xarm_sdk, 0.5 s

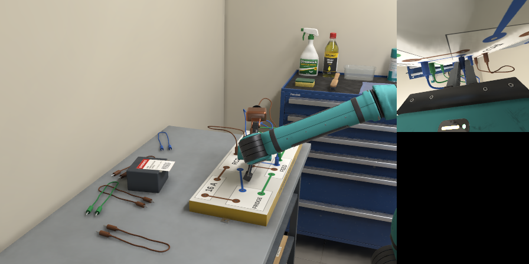R 477 -301 66, -15 -86 -49, 98 -17 0, 12. Base. Camera 721 1123 703, -3 -93 -35, -100 4 -1
arm.set_servo_cartesian([476.9, -300.9, 66.5, -179.8, 60.8, 80.2])
arm.set_gripper_position(96)
base.move(0.0, 0.0, 0.0)

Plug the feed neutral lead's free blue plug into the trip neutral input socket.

arm.set_servo_cartesian([476.9, -301.1, 49.8, -180.2, 59.9, 79.9])
arm.set_gripper_position(5)
base.move(-0.1, 0.2, 0.0)
